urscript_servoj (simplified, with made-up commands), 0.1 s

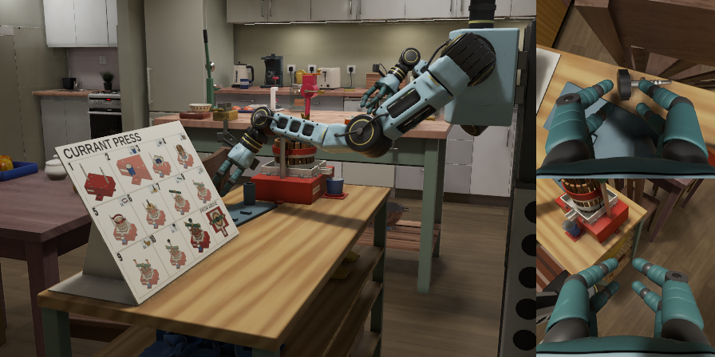R joints -12 44 45 125 85 -97 58, 400 -399 237, 51 44 -73, 66 -75 1, 17, tips 19 -17 131, 19 17 131, -19 17 131, -19 -17 131. L joints 44 4 -23 58 -5 -72 125, 690 192 64, 53 26 -81, 29 -95 -11, 31, tips 19 24 131, 19 -24 131, -19 -24 131, -19 24 131. Torso joints 710. Base. Camera 22 1575 424, 35 -91 -21, -93 -36 0
right: servoj([-0.2155, 0.7647, 0.7813, 2.1894, 1.4768, -1.6962, 1.0187])
right: rq_move(215)
right: set_thumb([0.019, -0.017, 0.131])
right: set_index([0.019, 0.017, 0.131])
right: set_middle([-0.019, 0.017, 0.131])
right: set_ring([-0.019, -0.017, 0.131])
left: servoj([0.7690, 0.0658, -0.4071, 1.0127, -0.0945, -1.2590, 2.1865])
left: rq_move(183)
left: set_thumb([0.019, 0.024, 0.131])
left: set_index([0.019, -0.024, 0.131])
left: set_middle([-0.019, -0.024, 0.131])
left: set_ring([-0.019, 0.024, 0.131])
set_torso([0.710])
set_base([0.000, 0.000, 0.0000])

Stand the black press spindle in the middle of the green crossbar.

right: servoj([-0.2164, 0.7640, 0.7807, 2.1894, 1.4762, -1.6958, 1.0179])
right: set_index([0.019, 0.017, 0.132])
left: servoj([0.7721, 0.0636, -0.4074, 1.0009, -0.0954, -1.2504, 2.1881])
set_base([0.000, 0.000, 0.0001])
